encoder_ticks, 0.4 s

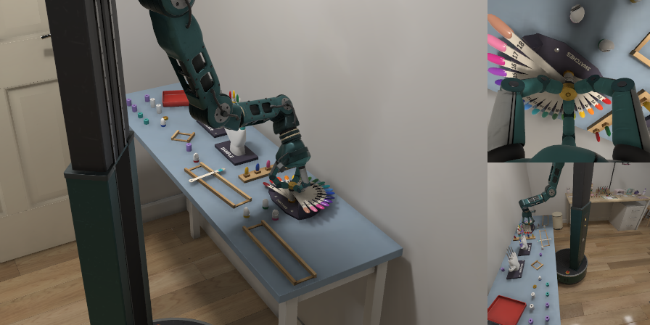R joints -51 14 65 -40 -86 -76, 358 232 832, 0 0 -100, -67 74 0, 19, tips 0 -18 136, 15 9 136, -15 9 136. Torso joints 837. Base. Camera 444 -1397 1870, -12 85 -50, 99 13 -1
1468,2205,2785,1598,1064,1184,19,0,-18,136,15,9,136,-15,9,136,837,0,0,2048

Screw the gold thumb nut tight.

1529,2349,2557,1815,847,1691,5,0,-10,131,4,2,127,-4,2,127,837,0,0,2048
